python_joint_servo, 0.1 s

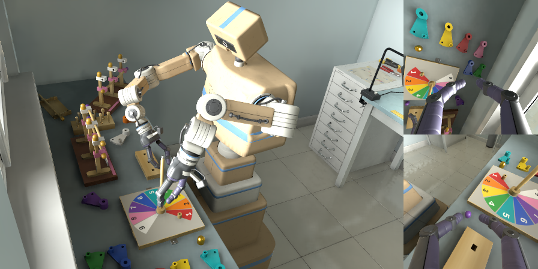R joints 74 7 -71 72 -71 14 121, 359 69 73, -30 67 -68, 87 48 9, 30, tips 0 -24 146, 0 23 146. L joints 144 47 -129 79 -77 22 -38, 500 447 282, 37 0 -93, 85 40 34, 20, tips 0 18 146, 0 -18 147. Torso joints 379. Base. Camera 781 1133 1051, -39 -71 -58, -90 42 9
right.servo_j([1.294, 0.123, -1.238, 1.264, -1.232, 0.242, 2.105])
right.gripper.move(0.030)
right.move_thumb(0.000, -0.024, 0.146)
right.move_index(0.000, 0.023, 0.146)
left.servo_j([2.517, 0.814, -2.245, 1.378, -1.344, 0.387, -0.663])
left.gripper.move(0.020)
left.move_thumb(0.000, 0.018, 0.146)
left.move_index(0.000, -0.018, 0.147)
torso.move(0.379)
base.move(0.000, 0.000, 0.000)

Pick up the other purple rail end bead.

right.servo_j([1.265, 0.108, -1.270, 1.243, -1.192, 0.246, 2.194])
left.servo_j([2.516, 0.814, -2.245, 1.378, -1.344, 0.387, -0.663])
